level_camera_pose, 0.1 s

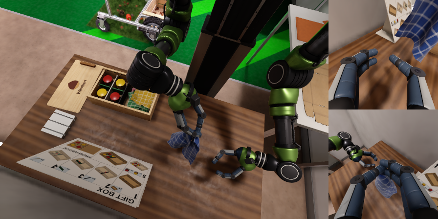R 129 432 126, 44 57 -69, -84 0 -53, 0, tips 0 -3 144, 12 1 145, -12 3 146. L 269 645 39, -87 43 -24, -27 -1 96, 26, tips 0 22 146, 12 -21 147, -12 -21 147. Base. Camera 813, 6 91 41, 100 -7 0
R532608281544557431416500447000t500500500i500500500m500500500 L567661260413543476473499596026t500500500i500500500m500500500 B500500500

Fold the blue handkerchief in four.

R531608282544557431416500446000t500517490i500487493m500485492 L566661260411538476474500597026
